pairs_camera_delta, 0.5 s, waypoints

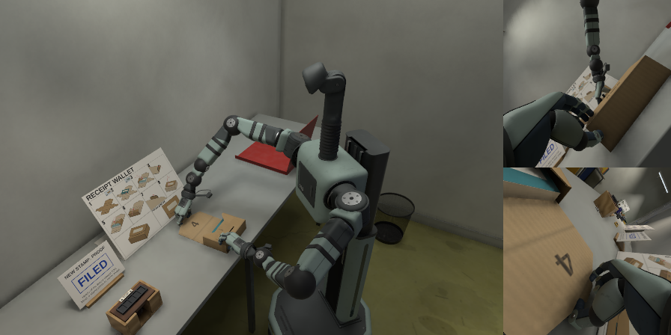R -301 246 1560, -7 81 59, -45 50 -74, 22, tips 13 15 90, 14 63 91, 5 36 56, -8 34 51. L -98 302 1377, -52 36 77, 57 82 0, 27, tips 13 -20 104, 18 -59 105, 3 -61 106, -10 -54 102. Base. Camera 1061, -3 -83 -56

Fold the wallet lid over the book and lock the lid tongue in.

R: position x=+2 y=-15 z=-9 rotation rx=+1.5 ry=-1.2 rz=+1.7 grip=-15 thumb thumb_x=+1 thumb_y=+13 thumb_z=-3 index index_x=+2 index_y=-13 index_z=-4 middle middle_x=+0 middle_y=+1 middle_z=-3 ring ring_x=+0 ring_y=+1 ring_z=-2 | L: position x=+0 y=+1 z=+1 rotation rx=-0.1 ry=+0.1 rz=-0.1 grip=-1 thumb thumb_x=+0 thumb_y=+0 thumb_z=+0 index index_x=+1 index_y=+1 index_z=+0 middle middle_x=+0 middle_y=+1 middle_z=+0 ring ring_x=+0 ring_y=-1 ring_z=+0 | base forward=+0 left=+0 turn_left=+0.0
